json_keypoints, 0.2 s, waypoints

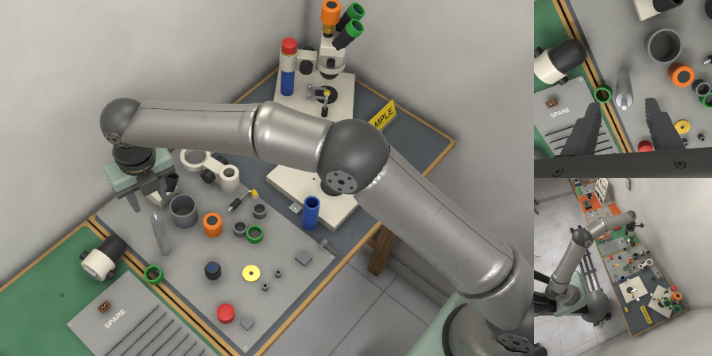R 662 228 194, 0 0 -100, -27 -96 0, 44. Base. Camera 113 512 1118, 37 -42 -83, -74 -67 1
{"arm": {"points": [661.4, 227.9, 314.5, 670.2, 258.4, 194.4, 653.2, 196.9, 194.5]}, "base": [0.0, 0.0, 0.000]}

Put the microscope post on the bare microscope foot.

{"arm": {"points": [657.2, 228.3, 296.5, 665.5, 256.5, 176.5, 649.7, 199.8, 176.5]}, "base": [0.0, 0.1, 0.000]}
